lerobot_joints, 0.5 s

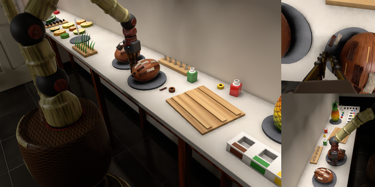R joints -23 -5 45 95 -2 45 7, 475 186 883, 1 -2 -100, 29 -96 2, 14. Torso joints 126. Base. Camera 40 -921 1510, 31 77 -55, 89 -44 -11
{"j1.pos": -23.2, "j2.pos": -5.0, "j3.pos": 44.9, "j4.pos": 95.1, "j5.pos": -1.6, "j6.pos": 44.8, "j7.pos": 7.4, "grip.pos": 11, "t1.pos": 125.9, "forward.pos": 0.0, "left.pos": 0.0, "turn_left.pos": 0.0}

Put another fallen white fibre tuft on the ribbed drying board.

{"j1.pos": -23.3, "j2.pos": -5.5, "j3.pos": 44.5, "j4.pos": 95.2, "j5.pos": -1.3, "j6.pos": 45.5, "j7.pos": 6.9, "grip.pos": 7, "t1.pos": 126.0, "forward.pos": 0.0, "left.pos": 0.1, "turn_left.pos": 0.0}
